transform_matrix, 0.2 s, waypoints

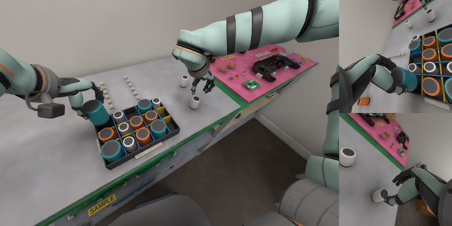R 510 -265 112, 0 1 -100, 9 -100 -1, 42, tips 13 12 105, 18 67 105, 3 67 105. L 475 104 148, 0 0 -100, -86 51 0, 47, tips 12 -7 105, 17 -66 105, 3 -67 105. Base. Head -17 38. Camera 218 -25 412, 56 -23 -80, -28 -96 8
right matrix: 0.996 0.086 0.001 0.510 0.086 -0.996 0.007 -0.265 0.002 -0.007 -1.000 0.112; gripper: 0.042; thumb: 0.013 0.012 0.105; index: 0.018 0.067 0.105; middle: 0.003 0.067 0.105
left matrix: -0.507 -0.862 0.000 0.475 -0.862 0.507 0.004 0.104 -0.004 0.002 -1.000 0.148; gripper: 0.047; thumb: 0.012 -0.007 0.105; index: 0.017 -0.066 0.105; middle: 0.003 -0.067 0.105
base: 0.000 0.000 0.000
head: -0.298 0.655

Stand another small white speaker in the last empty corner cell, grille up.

right matrix: 0.996 0.086 0.002 0.509 0.086 -0.996 0.007 -0.264 0.002 -0.007 -1.000 0.090; gripper: 0.039; thumb: 0.013 0.014 0.105; index: 0.018 0.064 0.105; middle: 0.003 0.064 0.105
left matrix: -0.507 -0.862 0.018 0.478 -0.861 0.507 0.035 0.104 -0.039 0.003 -0.999 0.141; gripper: 0.032; thumb: 0.013 -0.027 0.103; index: 0.017 -0.052 0.103; middle: 0.004 -0.060 0.104
base: 0.000 0.000 0.001
